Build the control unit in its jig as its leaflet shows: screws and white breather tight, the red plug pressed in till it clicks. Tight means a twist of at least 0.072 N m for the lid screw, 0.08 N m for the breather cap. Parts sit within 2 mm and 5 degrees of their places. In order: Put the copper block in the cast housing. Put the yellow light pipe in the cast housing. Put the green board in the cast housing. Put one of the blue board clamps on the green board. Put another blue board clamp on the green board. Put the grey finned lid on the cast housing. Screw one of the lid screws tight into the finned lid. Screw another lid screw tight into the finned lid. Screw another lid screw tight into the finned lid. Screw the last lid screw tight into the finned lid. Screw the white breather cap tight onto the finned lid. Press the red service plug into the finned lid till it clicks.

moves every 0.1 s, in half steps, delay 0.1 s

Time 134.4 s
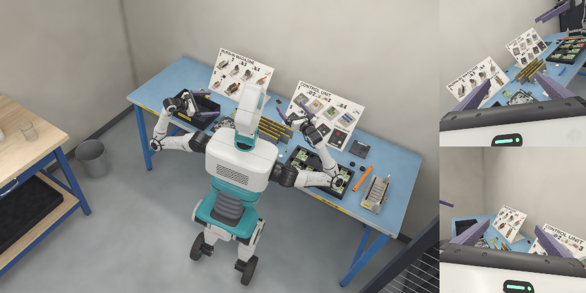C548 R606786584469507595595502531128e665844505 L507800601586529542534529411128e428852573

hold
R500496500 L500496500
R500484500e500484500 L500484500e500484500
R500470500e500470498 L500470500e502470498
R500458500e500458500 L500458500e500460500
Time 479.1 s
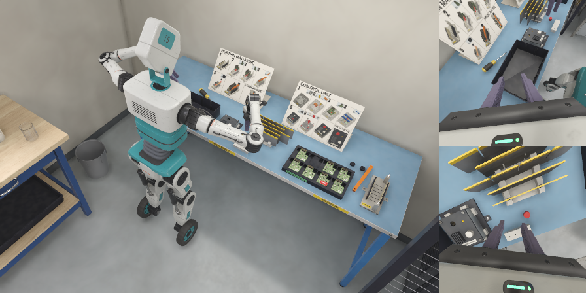C548 R562855595500600500547500412047e554793521 L449815672558582499499500400048e343791685

R538532468500442500500
R524534480500454498500
R510522490500474498500
R503506496
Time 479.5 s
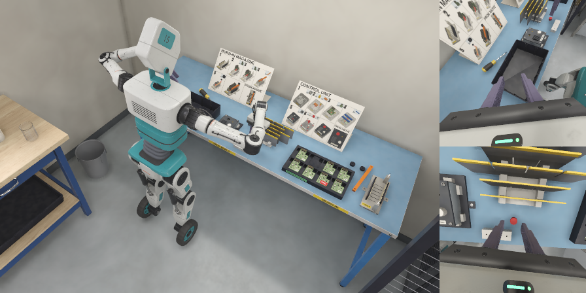C548 R571863588500600500582500442047e552790515 L449815672557582499499500400048e343791685

hold
hold
hold
R498514502
R498526502
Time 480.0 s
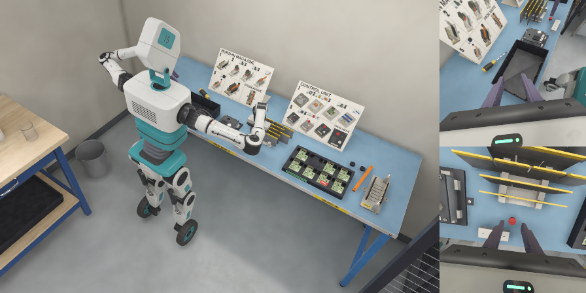C548 R571863588500600500582500443047e552790515 L449815672557582499499500400048e343791685

R498532502
R498532502500498500500
R500524500
R500516500
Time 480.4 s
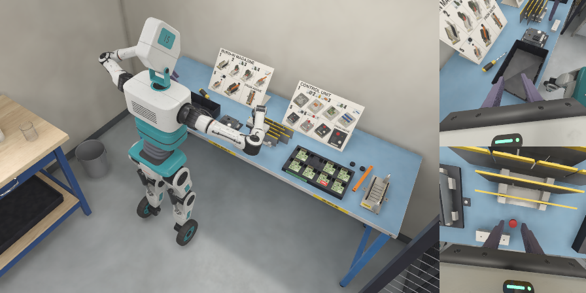C548 R570869588500600500583500444047e552792516 L449815672557582499499500400048e343791685

R500512500
R500512500
hold
R500502500
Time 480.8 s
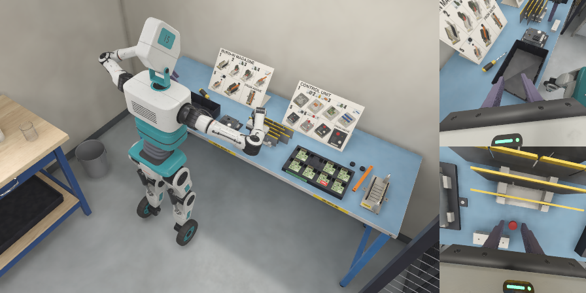C548 R570872588500600500583500444047e552792516 L449815672558582499499500400048e343791685

R500500500500500500460
R500500500500500500460
R500500500500500500460
hold
R500500500500500500461
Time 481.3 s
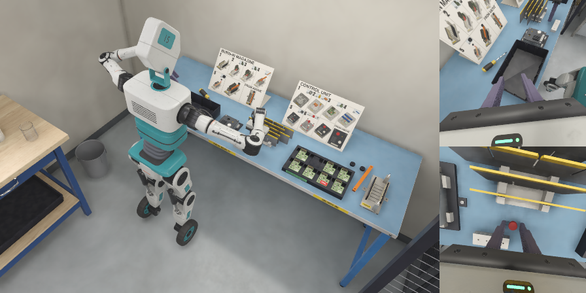C548 R570873588500600500583500444028e552793516 L449815672557582499499500400048e343791685

hold
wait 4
R500480500
R498456502
R490428512
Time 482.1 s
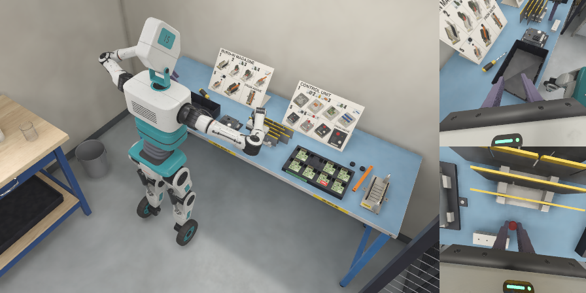C548 R570871588500600500583500444022e552792516 L449815672557582499499500400048e343791685

R481412525
R466418545
R453434561e522520561
R443456573e524522581
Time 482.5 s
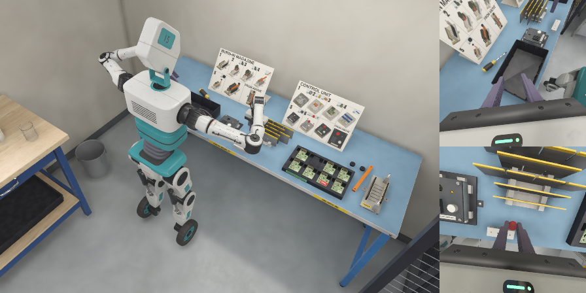C548 R566854594500600500583500444022e554792519 L449815672557582499499500400048e343791685

R438472579e520528593
R433486582e514532596
R433496584e510514595
R433504584e506500592
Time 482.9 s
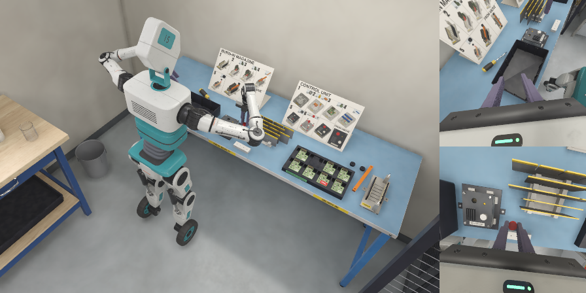C548 R550847613500600499583500444022e559798544 L449815672557582499499500400048e343791685

R435510584e500498593
R435520582e493506590
R440530575
R458540554
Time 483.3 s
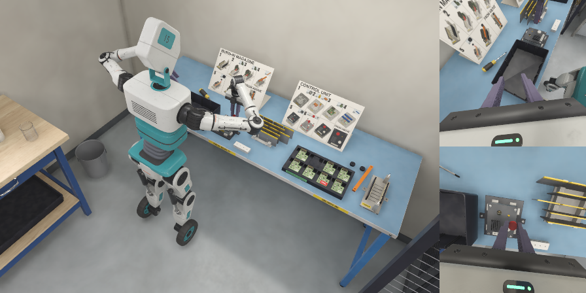C548 R538849629500600499583499444022e559799560 L449815672557582499499500400048e343791685

R476544530
R490528512
R497510504
hold
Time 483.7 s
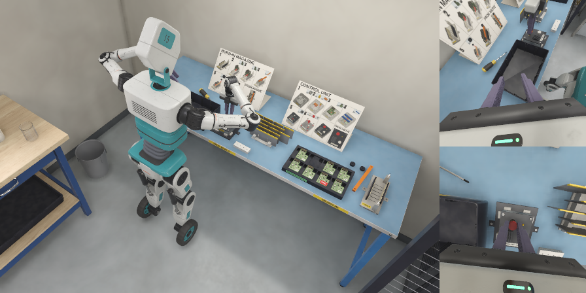C548 R531857637500600500583500444022e556803568 L449815672557582499499500400048e343791685

hold
R500506498
R500512498
R500514498
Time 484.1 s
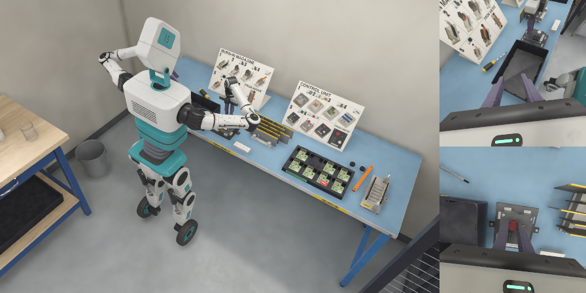C548 R531858637500600500583500444022e556803568 L449815672558582499499500400048e343791685

R502514498
R500512500
R500510500
R500510500
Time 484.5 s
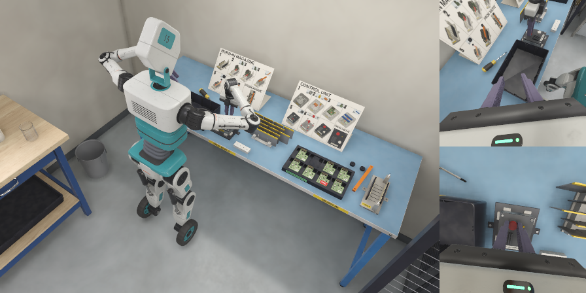C548 R531861637500600500583500444022e556804567 L449815672557582499499500400048e343791685

R500510500
hold
hold
hold
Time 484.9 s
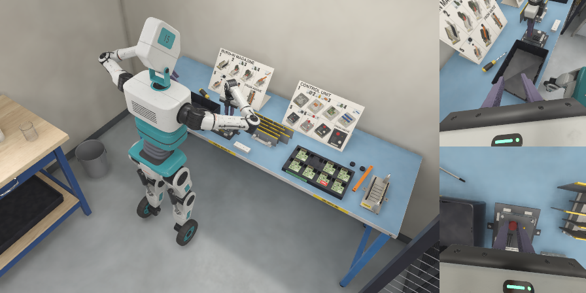C548 R531862637500600500583500444022e556805567 L449815672557582499499500400048e343791685

R500504500
R500508500
R500510500
R500512500
R500514500
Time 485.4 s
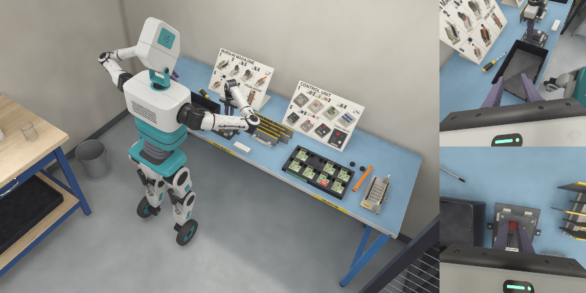C548 R532863637500600500583500444022e556805567 L449815672558582499499500400048e343791685

R500516498
hold
hold
hold
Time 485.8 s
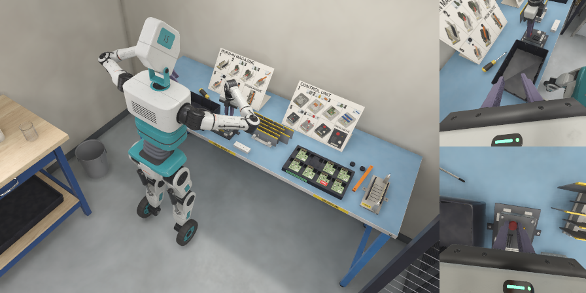C548 R531863637500600500583500444022e556805567 L449815672558582499499500400048e343791685

R500510498
R500504500
R500500500
R500498500
hold
R500496500
